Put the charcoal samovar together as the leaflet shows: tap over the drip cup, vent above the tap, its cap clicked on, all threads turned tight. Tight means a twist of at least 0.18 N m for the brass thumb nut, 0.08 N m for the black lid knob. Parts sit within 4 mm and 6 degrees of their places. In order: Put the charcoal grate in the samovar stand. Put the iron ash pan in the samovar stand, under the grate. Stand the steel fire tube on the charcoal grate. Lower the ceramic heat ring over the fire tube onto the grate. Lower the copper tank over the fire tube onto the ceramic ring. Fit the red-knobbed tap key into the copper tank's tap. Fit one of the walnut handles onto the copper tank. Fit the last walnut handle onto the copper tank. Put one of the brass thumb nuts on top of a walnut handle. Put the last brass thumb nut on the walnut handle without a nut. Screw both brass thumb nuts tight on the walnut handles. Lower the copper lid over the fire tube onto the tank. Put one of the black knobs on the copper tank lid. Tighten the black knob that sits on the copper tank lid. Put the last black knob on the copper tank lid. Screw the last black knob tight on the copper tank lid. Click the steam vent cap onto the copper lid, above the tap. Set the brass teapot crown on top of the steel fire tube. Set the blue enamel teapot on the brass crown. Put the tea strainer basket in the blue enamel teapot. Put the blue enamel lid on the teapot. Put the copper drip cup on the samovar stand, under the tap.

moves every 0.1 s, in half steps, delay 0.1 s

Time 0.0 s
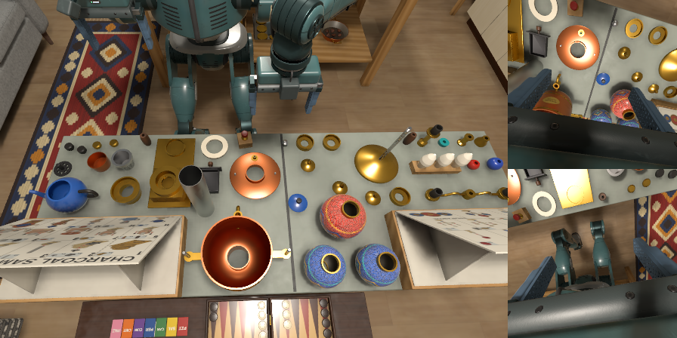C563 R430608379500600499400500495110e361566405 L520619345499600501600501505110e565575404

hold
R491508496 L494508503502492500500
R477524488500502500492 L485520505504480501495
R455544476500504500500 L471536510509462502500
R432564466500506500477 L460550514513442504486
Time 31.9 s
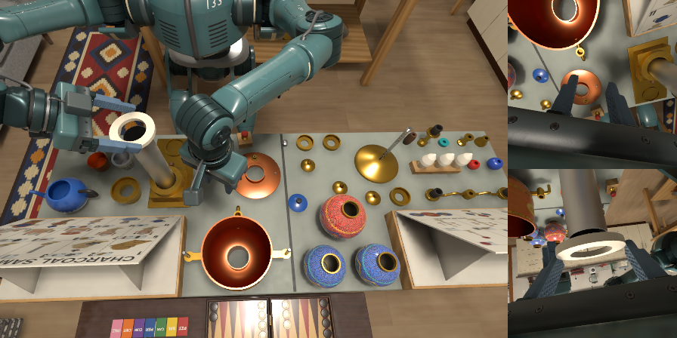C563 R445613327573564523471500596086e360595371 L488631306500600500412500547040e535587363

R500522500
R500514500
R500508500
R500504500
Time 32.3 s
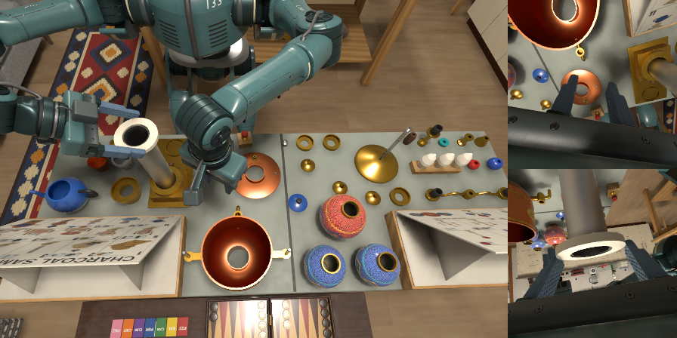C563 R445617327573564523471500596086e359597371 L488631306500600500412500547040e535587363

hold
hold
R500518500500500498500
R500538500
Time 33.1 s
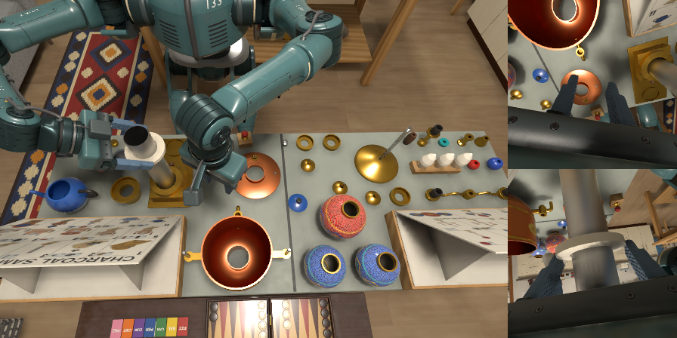C563 R445632327574564523471500596086e357602371 L488631306500600500412500547040e535587363

R500582500
R498582500
R500582500
R500582498e505528495
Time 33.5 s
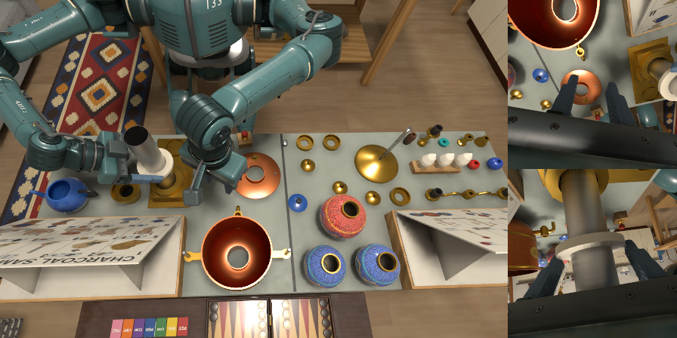C563 R445651327574564523471500596086e356610371 L488631306500600500412500547040e535587363

R500580500
R500574500
R500558500
R500538500
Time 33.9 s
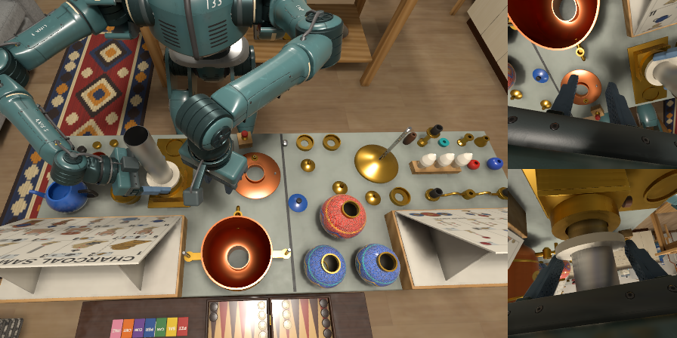C563 R445668327574564523471500596086e357618370 L488632306500600500412500547040e535588363

R500522500
R500512500
hold
hold
R500504500500500500513
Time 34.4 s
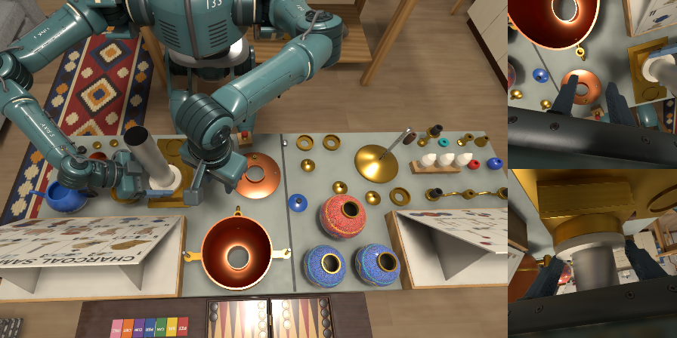C563 R445672327573564523471500596086e358620370 L488631306500600500412500547040e535587363

hold
R500502500
hold
hold
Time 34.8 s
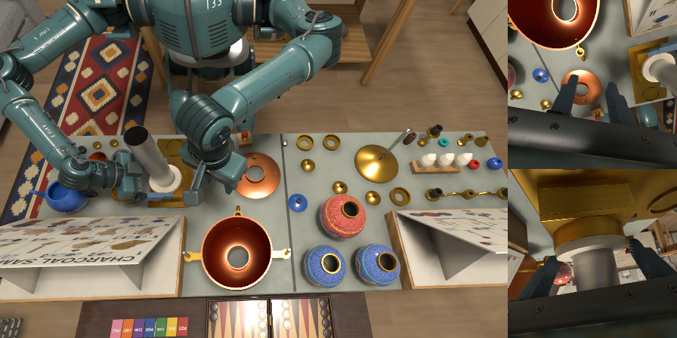C563 R445673327573564523471499596099e358621370 L488632306500600500412500547040e535588363

hold
R496498499
R483486495
R468470492
R449452498
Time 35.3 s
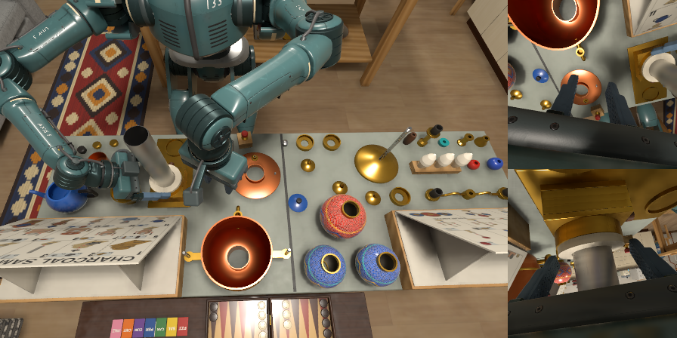C563 R443671326573564523471499596099e357620370 L488632306500600500412500547040e535588363

R435436510
R434426537e447464553 Le500498500
R442420562e443462566
R467422586
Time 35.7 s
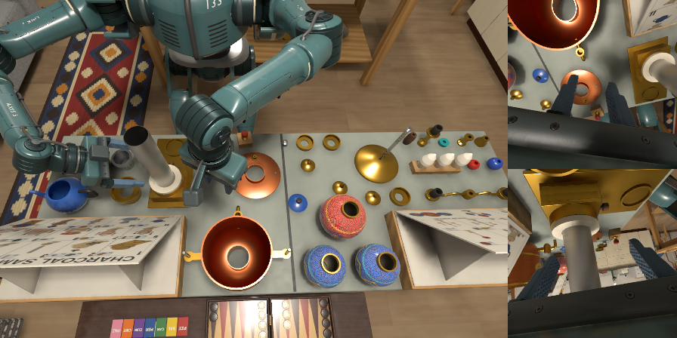C563 R429656331574564522471500596099e349614378 L488632306500600500412500547040e535587363

R496430596
R530436592
R554446579
R553462555
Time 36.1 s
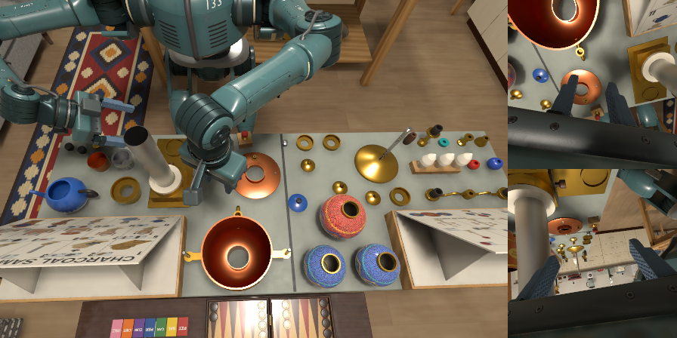C563 R431641351574564522471500596099e339609392 L488631306500600500412500547040e535588363

R539474533
R523484516
R514492508
hold
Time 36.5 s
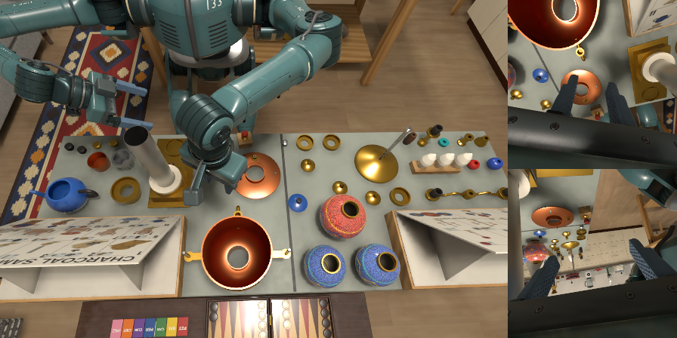C563 R439636357574564522471500596099e340607391 L488631306500600500412500547040e535588363

R502500502
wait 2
R500500500
R500490500e500484500 L500490500e500484500
R500476500e500468500 L500476500e500468500
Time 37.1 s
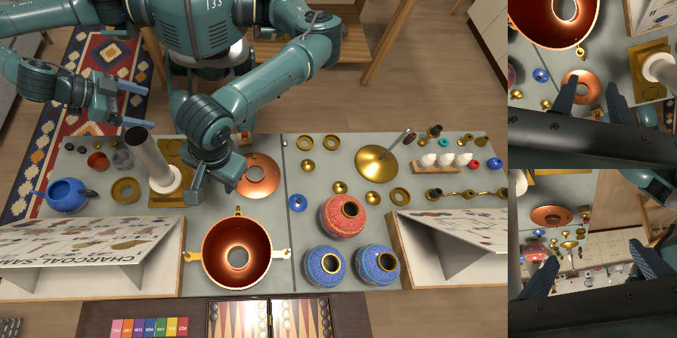C563 R439635358574564522471500596099e340607391 L488631306500600500412500547040e535588363

R500462500e500458500 L498460502e500458500
R500452500e500456500 L500452500e498456500
R500446500e502454500 L500448500e496454501
R500452500e502458500 L500454500e498458500
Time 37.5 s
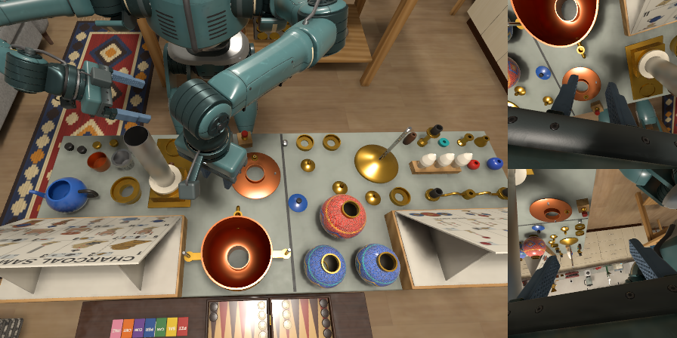C563 R439627358574564522471500596099e340598391 L488623306500600500412500547040e535579363

R500460500e500460500 L500458500e500460500
R500462498e500460500 L500462500e500460500
R500466500e500464500 L500466500e500462500
R500478500e500468500 L500478500e504468497
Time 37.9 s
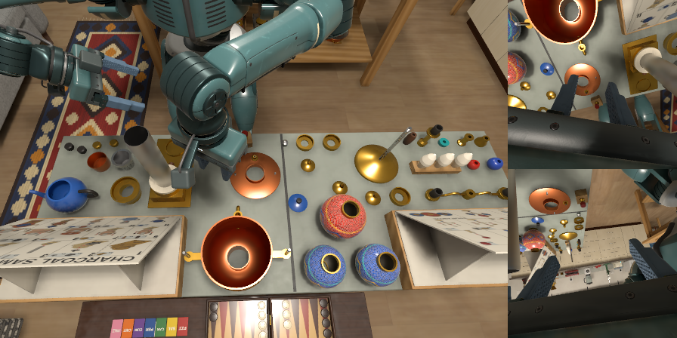C563 R439617357574564522471500596099e340589391 L488613306500600500412500547040e534570363

L500492500
hold
hold
hold
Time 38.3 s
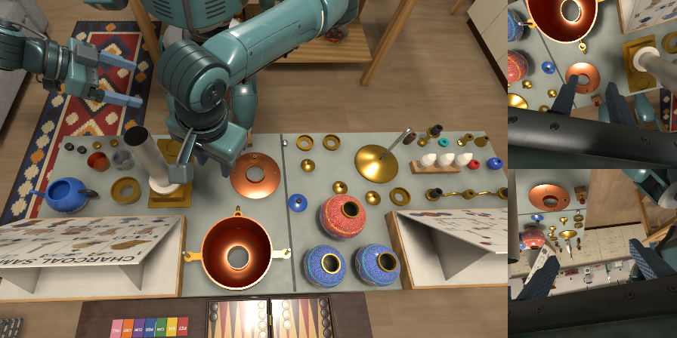C563 R439615357574564523471500596099e340585391 L488611306500600500412500547040e535566363

hold
R514488487500508500500 L513510492498500500500
R531476472500520502491 L529526482494500503495
R555468449501540504500 L553546470487500507500
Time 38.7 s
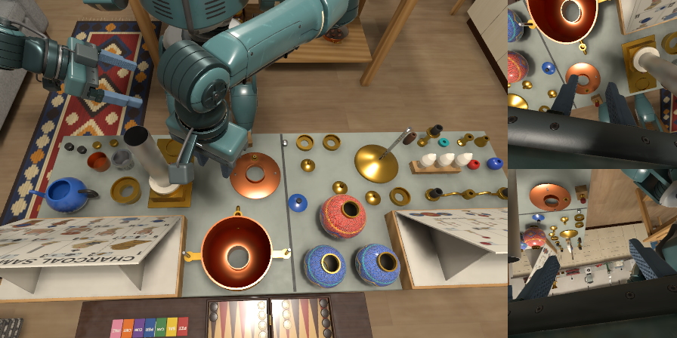C563 R440614356574564521473500596099e341585390 L489611305500600499412500547040e536566363

R574466427500556508473 L570560460481500510495
R577478412500566510500 L579568455478500512500
R574494405500574510474e568412459 L581570452476502513495
R561510405502574510500e581398466 L579568453476502513500
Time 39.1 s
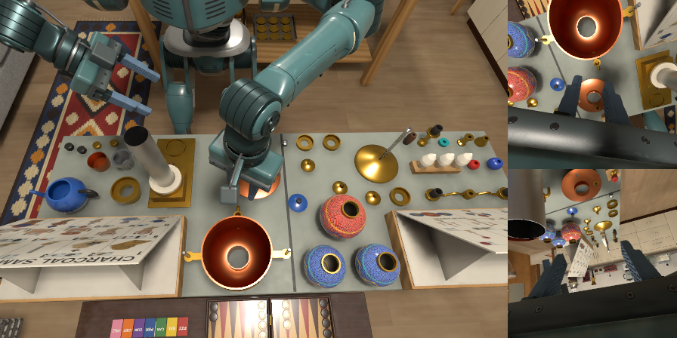C563 R455607341573568492512499599073e349575381 L503624297493599487412500547030e550573365

R548524409504572509477e597396474 L577564455476500513500
R537536414503570507500 L571560458480500512500
R529544417503570507478 L564556463481500510500
R525554418506572509500 L553544470485500507500
